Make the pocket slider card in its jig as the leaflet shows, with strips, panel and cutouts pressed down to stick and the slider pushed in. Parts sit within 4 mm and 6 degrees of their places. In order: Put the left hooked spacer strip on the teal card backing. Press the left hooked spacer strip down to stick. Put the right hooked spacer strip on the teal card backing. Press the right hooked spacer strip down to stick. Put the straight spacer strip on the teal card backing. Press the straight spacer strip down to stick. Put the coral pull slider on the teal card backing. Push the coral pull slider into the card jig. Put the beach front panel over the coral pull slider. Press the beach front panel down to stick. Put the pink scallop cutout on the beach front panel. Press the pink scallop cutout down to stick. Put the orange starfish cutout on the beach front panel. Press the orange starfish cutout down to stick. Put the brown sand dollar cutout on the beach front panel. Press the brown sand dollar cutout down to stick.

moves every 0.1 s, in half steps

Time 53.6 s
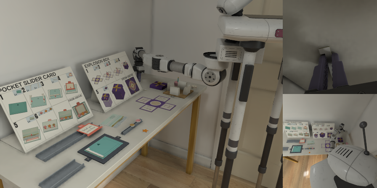C522 R499661713500600499539499408009e530599628

R500460500
R509430495
R520416487
R543424471
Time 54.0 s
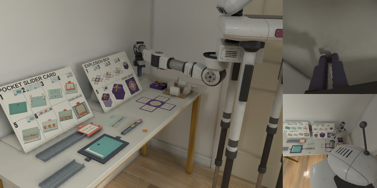C522 R501648712500600500539500408009e528593626

R565446454500498500500
R571472432500488500500e446494415
R563492415499476498500e450502410
R536502400499470498500
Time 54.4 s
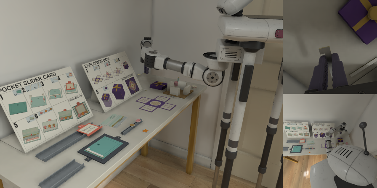C522 R514640699499600500547501412009e517590608

R510502393499468498500
R489502389500468497500
R478502390499468496500
R471502391498466497500
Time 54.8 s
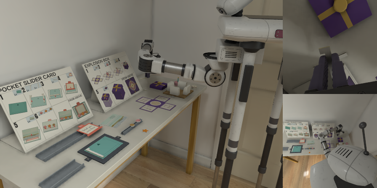C522 R513640676500600501566501425009e509589585

R469502392499466498500
R471502391499468498500
R471502391499468498500
R469502392499468498500e508508397
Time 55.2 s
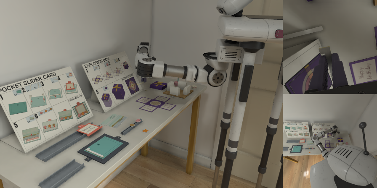C522 R507641653500600501582500443009e508589562

R469500392499468498500e515506399
R472500393499468498500e522502399
R472500393498470501500e528504402
R470500394498470501500
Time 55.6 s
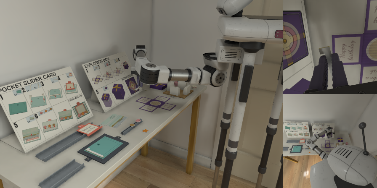C522 R500640630500600500593500464009e513590540

R469502392499468498500
R469502392499468498500
R470500394500468500500
R470498394500468500500
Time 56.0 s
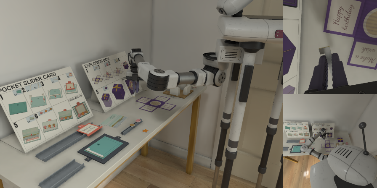C522 R494641607500600501599500487009e522591520

R470500394499468498500
R470500394497470500500
R471500391498470501500
R471500391500468500500
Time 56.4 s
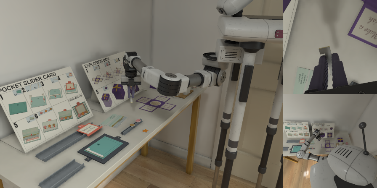C522 R487641584500600500599500510009e534591506

R470500394500468500500e550508453
R470500394500468500500e546508461
R470500394500468500500e544502465
R470500394498468501500e542498470
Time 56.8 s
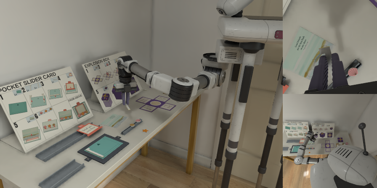C522 R480641561500600501594499534009e544592496

R470500394498468501500e536502474
R469500392500468500500
R469500392500470500500
R472502393498470501500
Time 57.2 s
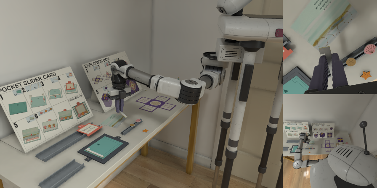C522 R474641538500600501584499555009e552593491

R470500394498468501500
R469504392500468500500
R470512397500468500500
R475536413498470501500
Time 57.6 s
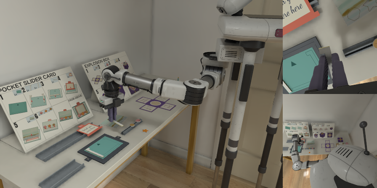C522 R467642515500600501568499573009e554593490

R480558432498472501500
R489564460498478501500
R495554487500486500500
R499530498500492500500
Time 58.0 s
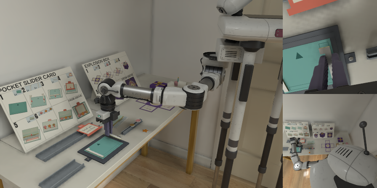C522 R465654505500600501556499583009e554598490

hold
R501500502498500501500
hold
hold
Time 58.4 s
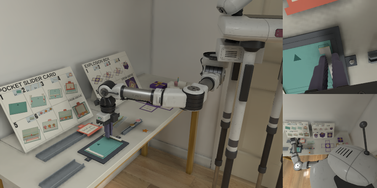C522 R465655505500600500554500584009e555599489

R499508498
R499516496
R500518497
R499514498
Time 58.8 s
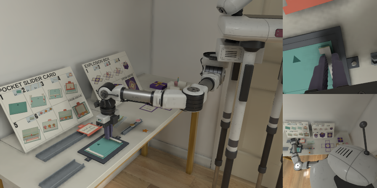C522 R465658505500600500555500584009e555600489

R500510500
R500506500500502500509
hold
R500504500
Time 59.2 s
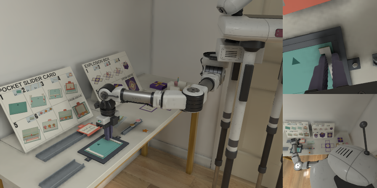C522 R465659505500600500555500583009e555601490

hold
R501502502
R501496502
R503488500
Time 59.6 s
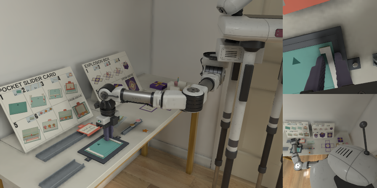C522 R465659505500600500555500583018e555600489

R511488494
R517494489
R514500492
hold
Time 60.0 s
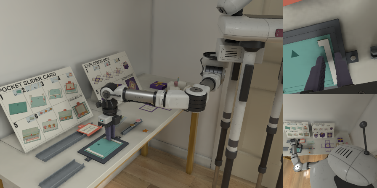C522 R467657503500600500555500583018e557600488

R500500500
R499500498500500500482
hold
R500500500
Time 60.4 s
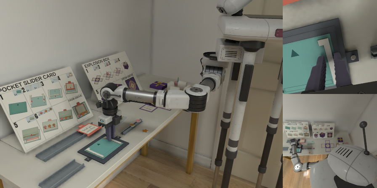C522 R467657503500600500555500583008e557600488

hold
hold
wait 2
R500504500
R500508500
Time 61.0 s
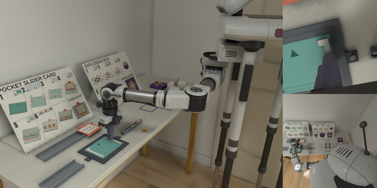C522 R467658503500600500555500583000e557600488

R500510500
R500512500
R500512500
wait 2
R500504500
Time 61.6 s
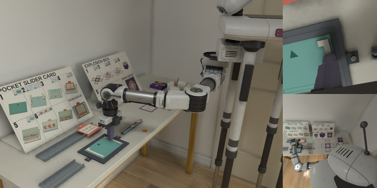C522 R467658503500600500555500583000e557600488

R500492500
R500464503e497486500
R503436510500500500515e500478500
R509426534e498470501
